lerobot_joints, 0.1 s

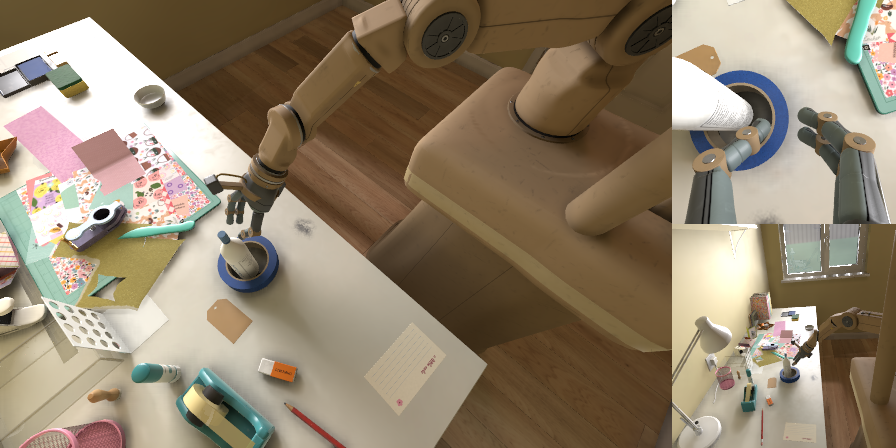R joints -51 82 54 50 20 12, 348 443 65, 16 57 -80, 96 -27 0, 22, tips 0 -19 122, 10 18 123, -10 18 123. Torso joints 476. Camera 44 501 543, 33 -35 -88, -72 -70 1
{"j1.pos": -50.9, "j2.pos": 82.0, "j3.pos": 53.8, "j4.pos": 50.3, "j5.pos": 19.7, "j6.pos": 11.7, "grip.pos": 21, "thumb_x.pos": 0.0, "thumb_y.pos": -18.6, "thumb_z.pos": 122.4, "index_x.pos": 9.7, "index_y.pos": 17.9, "index_z.pos": 123.1, "middle_x.pos": -9.7, "middle_y.pos": 17.8, "middle_z.pos": 123.2, "t1.pos": 476.3}

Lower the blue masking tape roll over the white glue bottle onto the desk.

{"j1.pos": -47.7, "j2.pos": 70.5, "j3.pos": 68.0, "j4.pos": 58.7, "j5.pos": 20.4, "j6.pos": 0.1, "grip.pos": 21, "thumb_x.pos": 0.0, "thumb_y.pos": -18.6, "thumb_z.pos": 122.6, "index_x.pos": 9.7, "index_y.pos": 18.0, "index_z.pos": 122.4, "middle_x.pos": -9.7, "middle_y.pos": 17.6, "middle_z.pos": 123.3, "t1.pos": 476.3}
